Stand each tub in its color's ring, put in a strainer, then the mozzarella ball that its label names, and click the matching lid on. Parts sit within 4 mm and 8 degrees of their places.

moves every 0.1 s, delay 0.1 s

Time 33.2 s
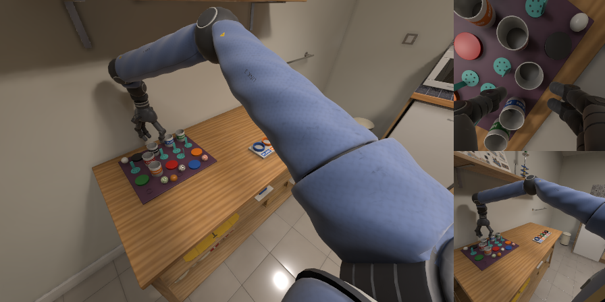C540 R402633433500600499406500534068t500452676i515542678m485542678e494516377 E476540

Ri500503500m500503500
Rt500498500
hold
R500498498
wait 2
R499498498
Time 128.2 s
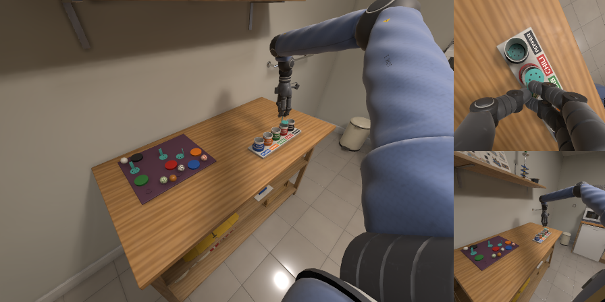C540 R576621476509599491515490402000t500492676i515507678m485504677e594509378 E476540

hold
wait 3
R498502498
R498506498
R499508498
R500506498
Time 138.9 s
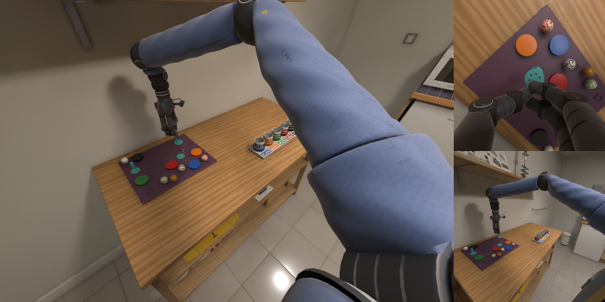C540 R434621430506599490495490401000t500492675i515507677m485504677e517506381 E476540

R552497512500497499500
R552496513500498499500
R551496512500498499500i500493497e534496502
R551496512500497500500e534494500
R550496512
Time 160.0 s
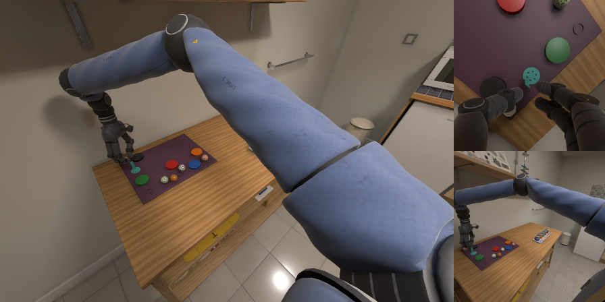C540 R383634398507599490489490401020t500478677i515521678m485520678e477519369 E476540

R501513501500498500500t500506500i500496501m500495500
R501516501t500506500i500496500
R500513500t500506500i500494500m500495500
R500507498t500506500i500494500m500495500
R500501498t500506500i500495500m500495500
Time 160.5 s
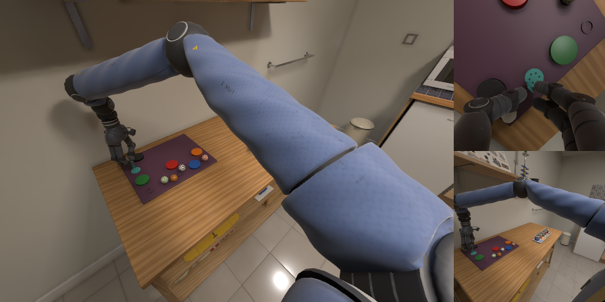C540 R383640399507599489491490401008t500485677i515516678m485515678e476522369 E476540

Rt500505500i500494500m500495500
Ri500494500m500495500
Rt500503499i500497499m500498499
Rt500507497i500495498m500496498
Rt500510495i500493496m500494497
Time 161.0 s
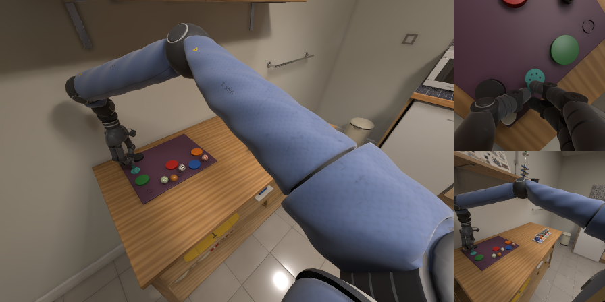C540 R383641399507599490491490401000t500491677i515509679m485508678e476523370 E476540

hold
R500496499i500492497
R500493499
R499487498
R499482498
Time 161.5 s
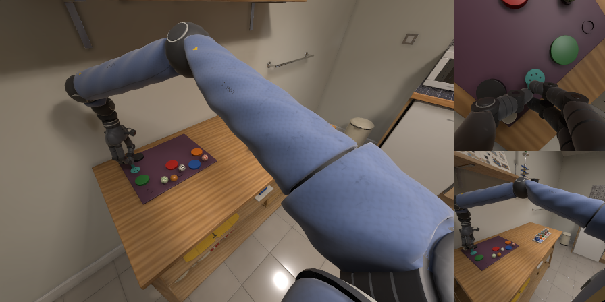C540 R383640399507599490491490401000t500494676i515509678m485506677e476522369 E476540

R500480498
R500482499
R500488499
hold
hold
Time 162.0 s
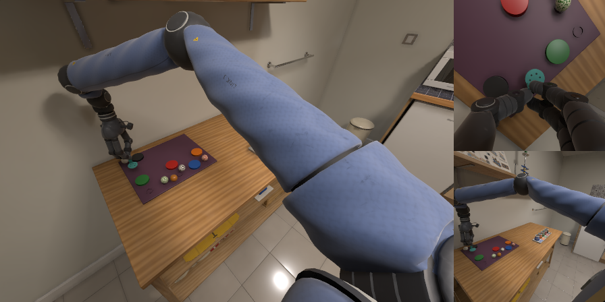C540 R383632399507599490491490401000t500494676i515509678m485506677e477517368 E476540

hold
R506492500
R514485502500499500500
R528483507
R540486509500498500500e535486514
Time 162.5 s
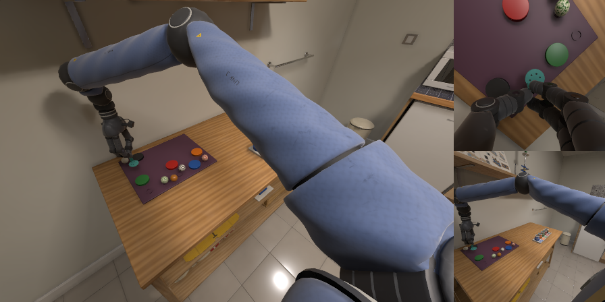C540 R386629400507599490492490401000t500494676i515509678m485506677e480515369 E476540

R548490512500498500500e542486516
R550493512499498500500e542489516
R551494513499498500500
R551495512500497499500
R551496511500497499500
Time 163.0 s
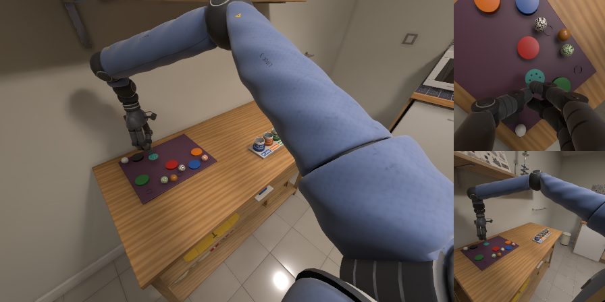C540 R409625406506599490495490401000t500494676i515509678m485506677e503507378 E476540

R549495512
R550494513499498500500e541493507
R551495512499497499500
R551495512500497499500
R550495512500498499500
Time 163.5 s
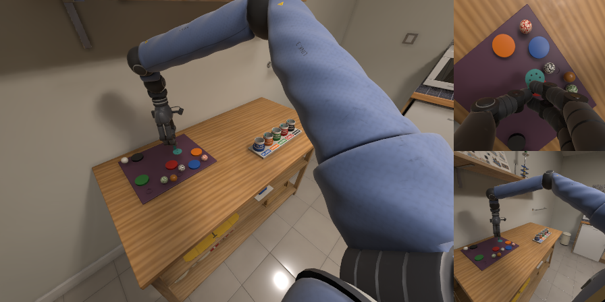C540 R439622414507599490500490400000t500494676i515509678m485506677e532501383 E476540

R551495512500498500500
R551494512500498500500e539494500
R550495512500498499500
R550494512500497499500
R550495512500497499500
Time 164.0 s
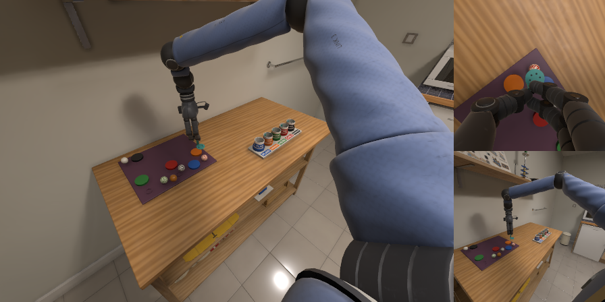C540 R465621421507599491504490401000t500494676i515509678m485506677e554498382 E476540

R551495512500498499500e536497496
R551495512500498499500e534497495
R551494513500498500500e535498494
R550495512500498499500
R550494512500498499500
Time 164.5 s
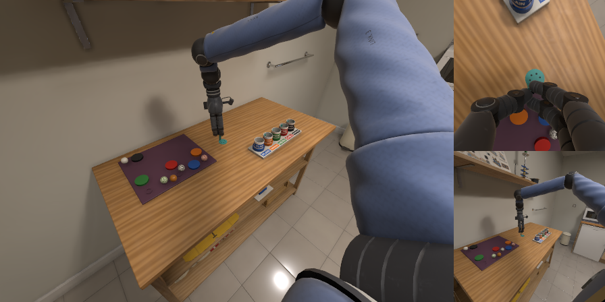C540 R490619428508599491508490401000t500494676i515509678m485506677e571496380 E476540

R550495511500497499500t500507497i500492496
R551495512500497499500e531500492
R551496512e529500491
R549497512500498499500e527502492
R546500511500497499500e525505493
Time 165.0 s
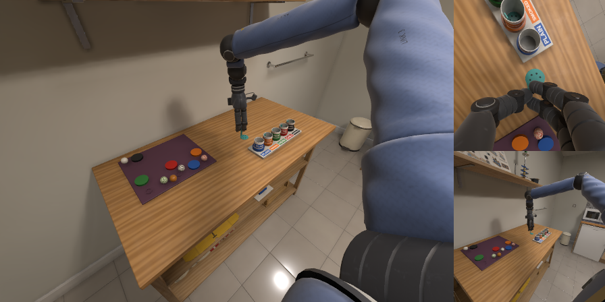C540 R516617435508599491512490401000t500494676i515508678m485506677e588496375 E476540

R540504509e521507495
R527508506e513509499
R515509503e506508501
R505506500500499499500
hold
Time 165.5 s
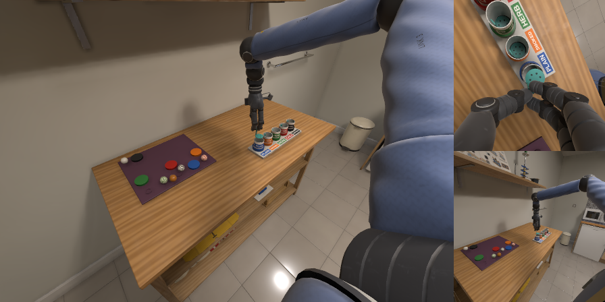C540 R534621439509599491515490402000t500494676i515508678m485506677e598498372 E476540

R499497498501500500500
hold
hold
R499503500
R499507500
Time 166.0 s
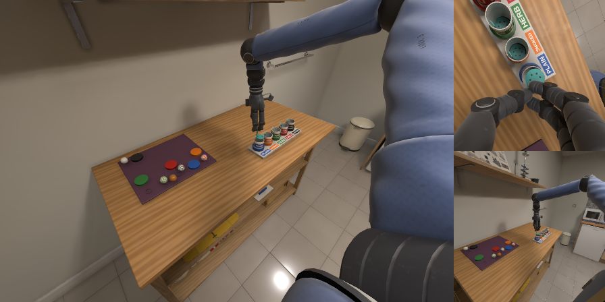C540 R535621439509599492516490402000t500494676i515508678m485506677e599498372 E476540

R499508499
R499506499
R500508498
R500511498
R500513498
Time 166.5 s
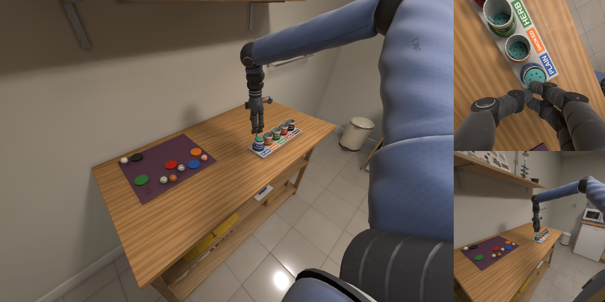C540 R535626440509599492515490402000t500494676i515508678m485506677e599502374 E476540

R499513499e500515507
R499510499e503518507
R500507499e504516505
R500503498e502511503
hold
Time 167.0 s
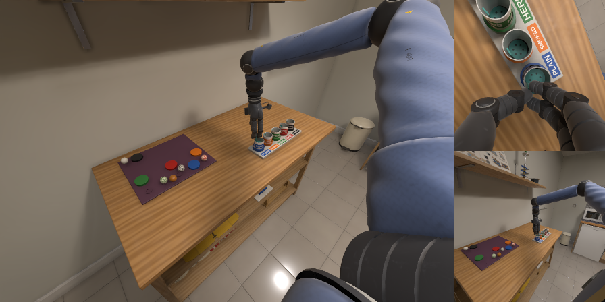C540 R535632440509599492515490402000t500494676i515508678m485506677e600507375 E476540

hold
hold
Rt500505498i500494498m500497499
R500498499t500502499i500498499m500499499
Rt500499500i500501500m500501500
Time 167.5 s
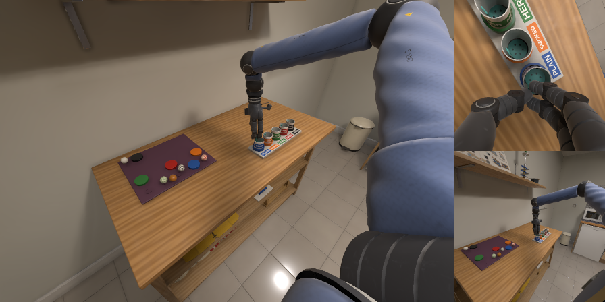C540 R534632440509599492515490402000t500494676i515508678m485506677e600508376 E476540

Rt500498500i500502500m500502500
Rt500497500i500503500m500504500
Rt500496500i500504500m500505500
Rt500490500i500508500m500508501
Ri500505500m500507501
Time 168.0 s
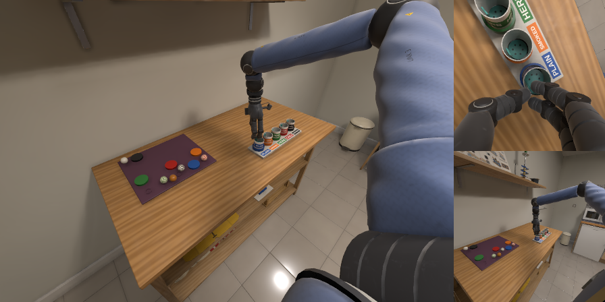C540 R535632440509599492515490402000t500489676i515513678m485511677e600507376 E476540

hold
Ri500501500
R499497498
R499495499m500501500
R500492499
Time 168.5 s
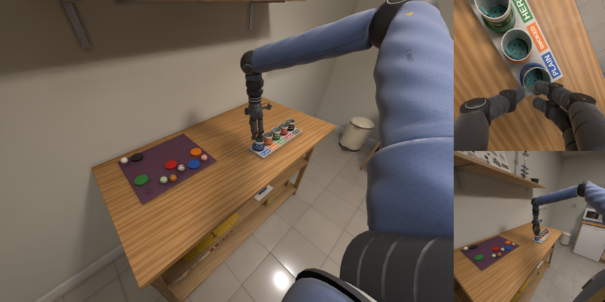C540 R534632439509599492515490402013t500481676i515517678m485517678e600507375 E476540

R500490499
R500489498
R499492498
hold
hold
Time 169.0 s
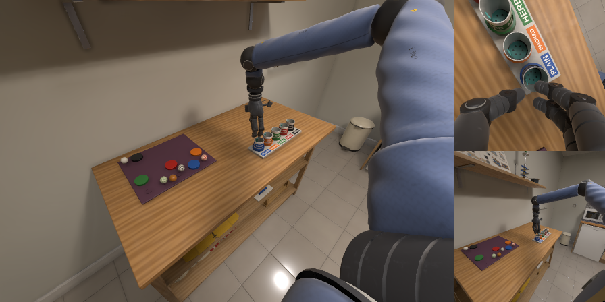C540 R534628440509599492516490402013t500481676i515517678m485517678e601506375 E476540

hold
R493492496500497499500t500491500i500509500m500509500
R483487492501492499500t500483500i500517500m500517500
R468488487502486498500i500515500
R457494482503480497500t500491500e468488507
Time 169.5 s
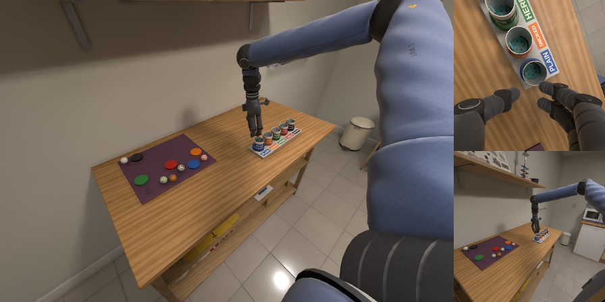C540 R528625437511599494526491404041t500467676i515531678m485531678e596503375 E476540

R449501480503477496500e461488509
R447504479504476497500e459490509
R448506479504475497500
R449506478504475498500
R449506478504476499500
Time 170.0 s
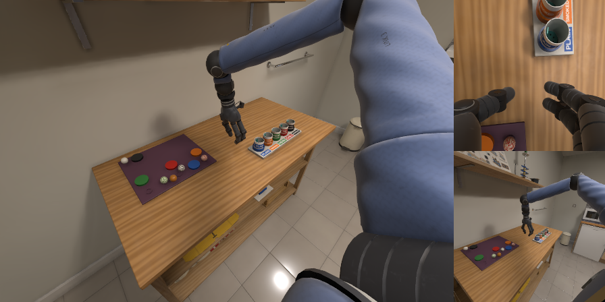C540 R504628428517598506561494421047t500464676i515534678m485534678e579497378 E476540

R448507478505475499500e462497505
R449508478505475499500e462495503
R450509478505476500500e469508507
R454511480505478500500e479519511
R462514483504480501500
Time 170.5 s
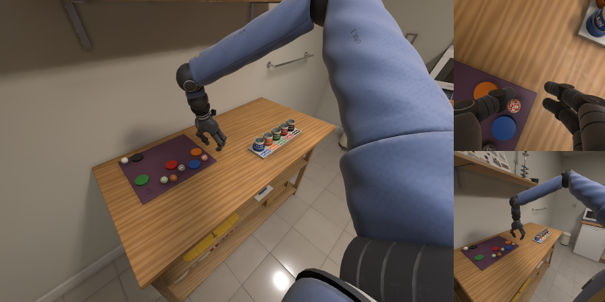C540 R478633418513597522589498455047t500464676i515534678m485534678e560496381 E476540

R474514489502486501500
R485513493501492501500
R494507496
hold
R500498499
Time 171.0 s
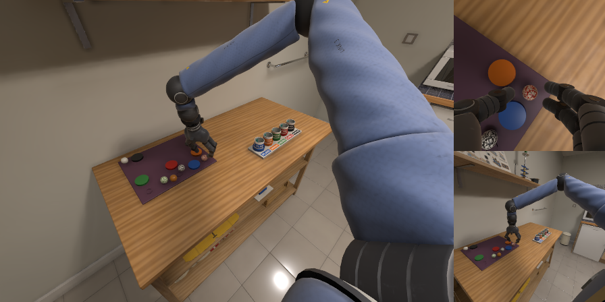C540 R468639414508596527596500471047t500464676i515534678m485534678e553501384 E476540

hold
R499500499t500503500i500496500m500496500
R499508498t500511500i500488500m500489500e502516506
R499516497t500511500i500488500m500489500e505529511
R500519498t500511500i500489500m500489500e503528510
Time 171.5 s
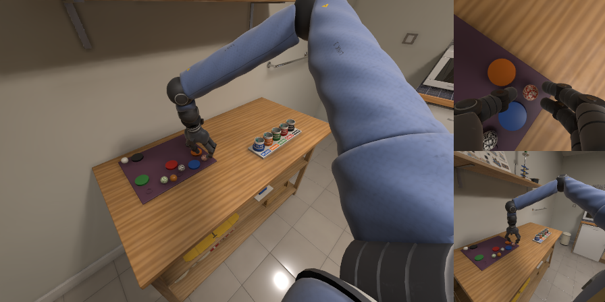C540 R468641414508596527596500471034t500471676i515527678m485528678e553503385 E476540

R500516499t500504499i500496499m500497499
R500509498t500502500i500497500m500498500
Rt500503499i500497499m500497499
Rt500508498i500494498m500494499
Rt500511497i500492498m500492498
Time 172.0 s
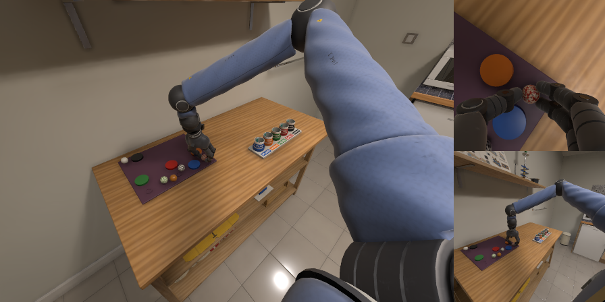C540 R468647413508596527596500471020t500478676i515520678m485521677e554511387 E476540

Rt500510497i500493498
Ri500493498
Rt500508497
Rt500507497i500494498m500494498
R499496499498500500500t500507498m500495499
R499492499495500501500t500506498
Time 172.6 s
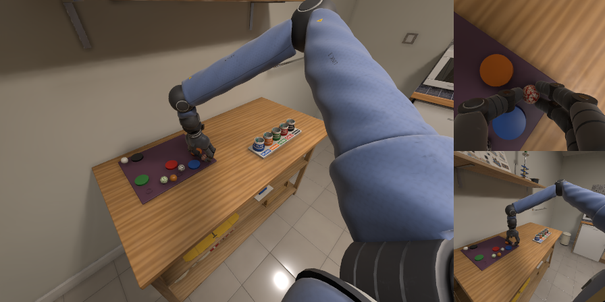C540 R468647413508596526596500471018t500479676i515519678m485520677e554511387 E476540

R500486500490500503500i500495499
R501482501486501504500
R501480501484501504500i500494498
R500482501485500503500t500507498m500494498
R499488500490500502500
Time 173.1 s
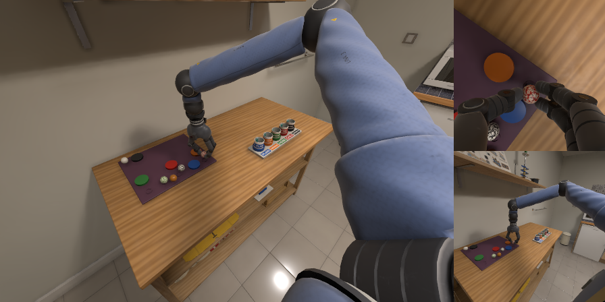C540 R468640414503600505596499471018t500479676i515519678m485520678e561511387 E476540

hold
Rt500506498i500495499m500495499
Ri500496499m500496499
R500497499
R505491502
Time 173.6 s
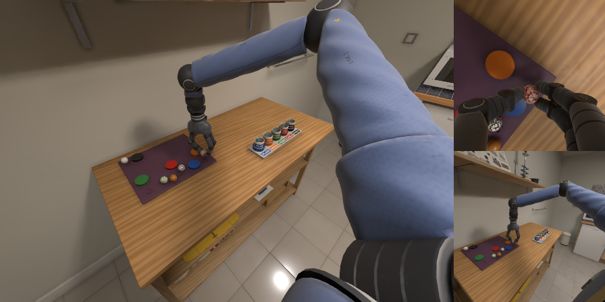C540 R468638414502600499596498471018t500479676i515519678m485520678e563511387 E476540

R513485506500502500500t500505499
R526483512500504500500i500496499
R537484518500505500500m500497499e530495494
R545487522500506500500t500504498i500497499e534497493
R546491523500507500500e534501493
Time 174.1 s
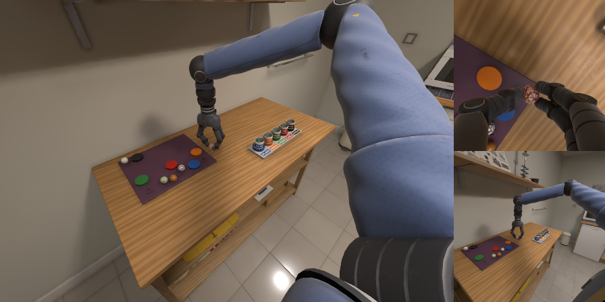C540 R483631421501600499593498464018t500479677i515519678m485520678e576508384 E476540

R548493524500507499500i500498499m500498499e533504493
R547493524500506499500e530504493
R548493524501506499500t500505499i500496499m500496499e530504492
R548493524501507499500t500506498i500495498e529504492
R548493524501507500500t500507498m500494498e527504492
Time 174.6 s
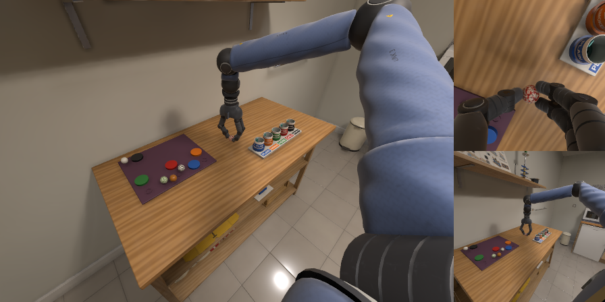C540 R505628433501600499589498454018t500479676i515519678m485520678e591509380 E476540

R548494524500507500500e524504492
R548494524500507499500t500506498m500495499
R549493524500507499500i500496499
R547493523501506499500
R547493523501506499500
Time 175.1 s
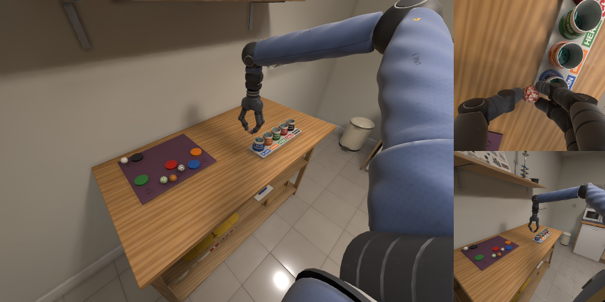C540 R533626448501600499582499443018t500479676i515519678m485520678e606511374 E476540

R547493523500506499500t500505498m500496498e512503495
R547493523500507499500e510501495
R547492524501507499500i500496499
R547493523501506499500m500496499
R548494523501506499500t500506498
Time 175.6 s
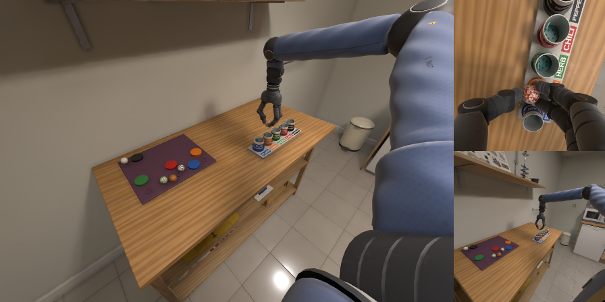C540 R556623460501600498575498434018t500479676i515519678m485520678e612512372 E476540

R547496523501507499500i500495499m500495499
R544499522500506499500e497508504
R537502518500505499500e494507505
R525506513501504499500e495508505
R514509506t500505499i500496499m500496499
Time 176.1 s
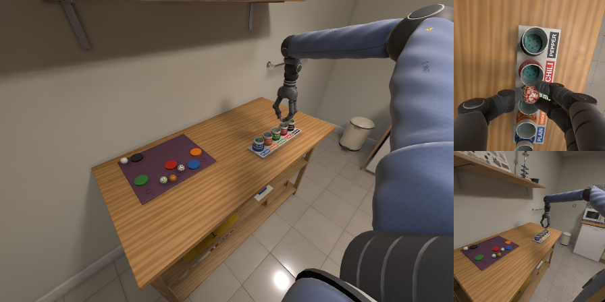C540 R579624472501600498568498427018t500479676i515519678m485520678e614515371 E476540

R505505501i500497499
R501501499t500504499
Rm500497499
Rt500503499i500498499
Rm500498499
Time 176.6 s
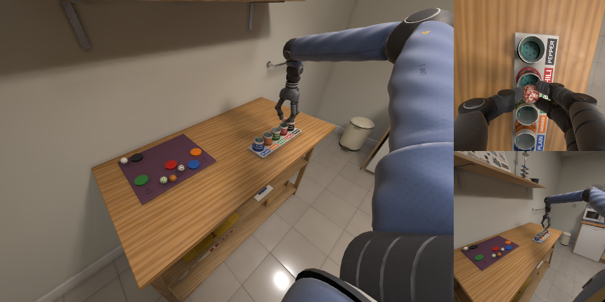C540 R581626473501600499567498426018t500478677i515519678m485520678e614516372 E476540

hold
R500502498
R500509498
R500513498m500497499
R500511499
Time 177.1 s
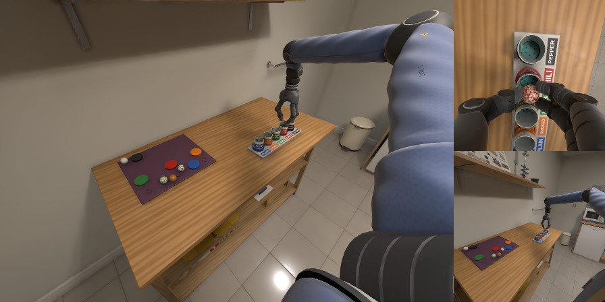C540 R581629473502600499567498426019t500478677i515519678m485521678e614517372 E476540

R500505498t500504498
R499501498
R499498498i500497499
Rt500505499i500496499m500496499
Rt500506498m500495498
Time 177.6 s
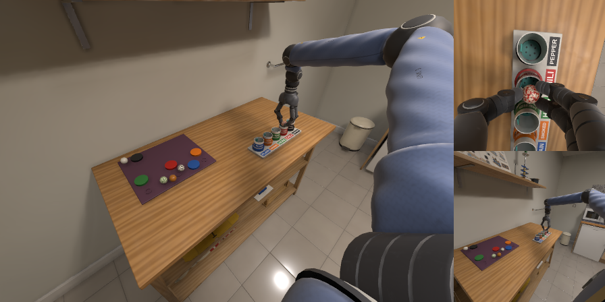C540 R581632473502600499567498426019t500479676i515519678m485521678e614519373 E476540

Ri500495498
Rt500504499i500497499m500496499
Rt500501500i500499500m500499500
Rt500499500i500501500m500501500
Rt500498500i500503500m500503500
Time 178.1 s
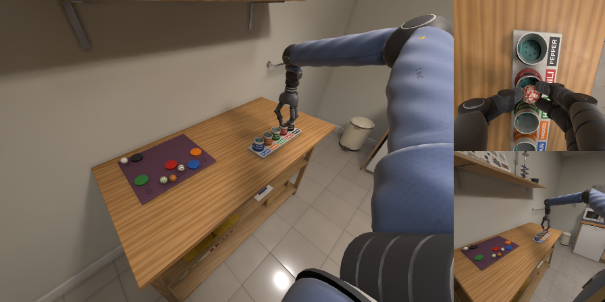C540 R581632473501600499567498426019t500478677i515519678m485521678e614519373 E476540

Rt500497500i500504500m500504500
Rt500496500i500505500m500505500
Rt500488500i500512500m500511500
Rt500485500i500516500m500514500
hold
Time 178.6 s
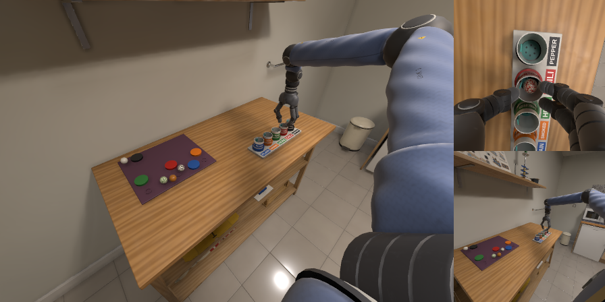C540 R581632473501600499567498426038t500469677i515529678m485530678e614519373 E476540

Ri500507500
hold
hold
R499497498
R499492498
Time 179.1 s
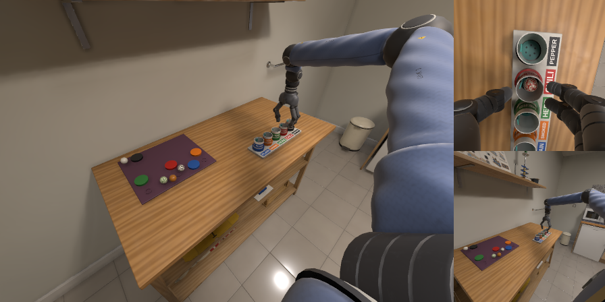C540 R581632473501600499567498426055t500460677i515538678m485538678e614519373 E476540

R500488499
R500490499
hold
hold
hold
Rt500495500i500505500m500505500
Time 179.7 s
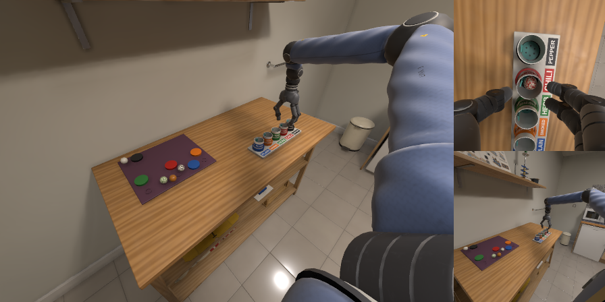C540 R581629473501600499567498426055t500460677i515538678m485538678e614518372 E476540

R499497498
hold
hold
R500501499500504501500
R502505501501511501500
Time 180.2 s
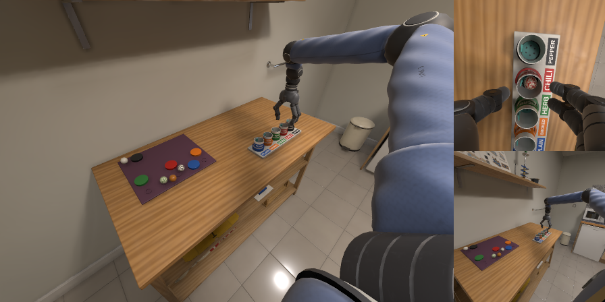C540 R581629473501600499567498426065t500456677i515543678m485543678e614518372 E476540

R503510501502512501500
R501514499
R499515498
R499514498
R500510499
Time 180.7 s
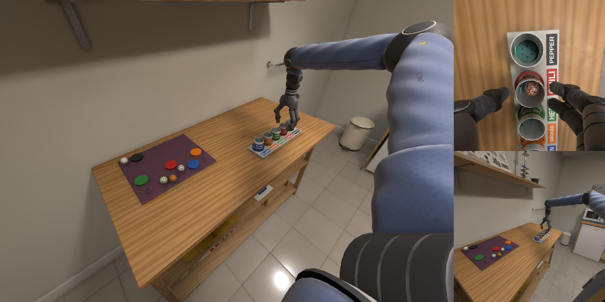C540 R582636474500600500557500418065t500455677i515543678m485543678e616522372 E476540

R500504499
hold
hold
hold
hold
Rt500504500i500496500m500496500
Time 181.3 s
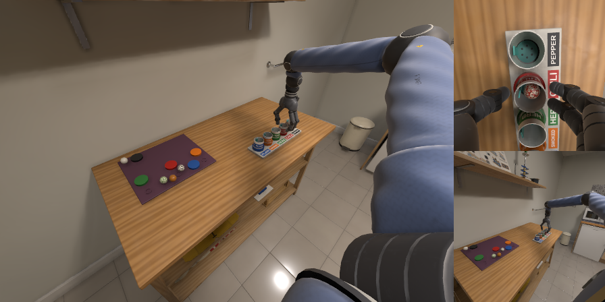C540 R582638474500600500557500418065t500455677i515543678m485543678e616524373 E476540

Rt500511500i500489500m500489500
Rt500505499i500496499m500496499
Rt500502500i500498500m500498500
Rt500502500i500498500m500498500
Rt500511498i500491499m500492499
Rt500503500i500497500m500497500
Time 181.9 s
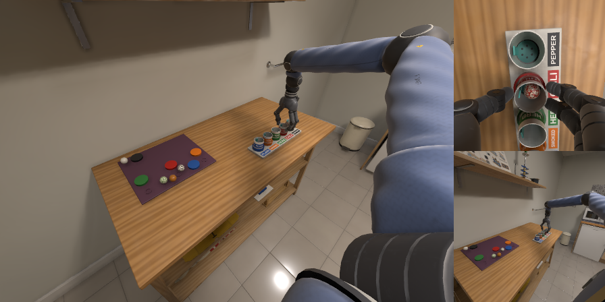C540 R582638474500600500557500418049t500464677i515536678m485536678e616524373 E476540

Rt500502500i500499500m500498500
Rt500507499i500496499m500494499
Rt500512497i500492498m500491498
Rt500510497i500493498
Rt500510497i500492498m500490498
